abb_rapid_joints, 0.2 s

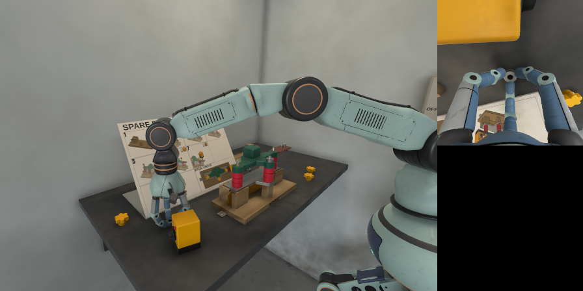R joints -29 56 45 -5 70 11, 572 328 14, -1 0 -100, 94 34 -1, 19, tips 0 -17 146, 15 9 146, -15 8 146. Torso joints 188. Base. Camera 210 729 391, 44 -85 -29, -89 -46 1
MoveAbsJ [-28.9,56.5,44.7,-5.4,69.9,10.7], vmax, fine, tool0;
g_MoveTo 18.6;
Set_thumb [0.0,-17.3,146.0];
Set_index [15.3,8.9,146.1];
Set_middle [-14.8,8.3,146.0];
Set_torso [187.7];
Set_base [0.0,0.0,0.0];

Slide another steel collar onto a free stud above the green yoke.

MoveAbsJ [-28.9,56.2,44.8,-5.4,70.3,10.7], vmax, fine, tool0;
g_MoveTo 3.6;
Set_thumb [0.0,-9.0,142.4];
Set_index [5.0,2.3,140.9];
Set_middle [-4.6,2.8,140.8];
Set_base [0.0,0.2,0.0];
